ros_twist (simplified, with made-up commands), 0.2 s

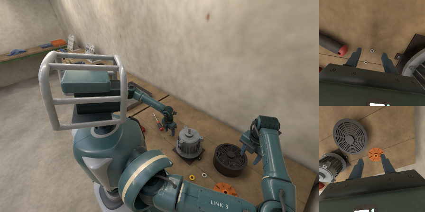R 476 -361 253, 0 1 -100, -16 -99 -1, 50. L 448 146 33, 1 -1 -100, 1 -100 1, 60. Base. Camera -29 -423 869, 46 64 -61, 76 -64 -10

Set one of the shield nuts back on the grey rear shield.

right_twist: {linear: {x: 0.000, y: 0.000, z: 0.000}, angular: {x: 0.00, y: 0.00, z: 0.00}}
right_gripper: {position: 0.050}
left_twist: {linear: {x: 0.000, y: -0.005, z: -0.031}, angular: {x: 0.00, y: 0.00, z: 0.02}}
left_gripper: {position: 0.020}
cmd_vel: {linear: {x: 0.000, y: 0.000}, angular: {z: 0.00}}
